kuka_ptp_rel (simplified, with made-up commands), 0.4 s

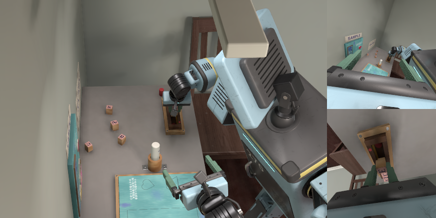R joints -51 44 57 135 48 -93 -64, 122 -580 77, -14 -33 -93, 93 -37 -1, 27. L joints 92 29 -26 104 -63 73 -17, 444 65 528, -8 -98 -18, -99 7 8, 110. Torso joints 440. Base. Camera 937 822 1550, -35 -65 -67, -90 44 4

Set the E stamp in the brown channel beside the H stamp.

R: PTP_REL {A1 0.25, A2 0.19, A3 -1.17, A4 -1.22, A5 -0.73, A6 1.16, A7 -0.24}
R: GRIP(17.5)
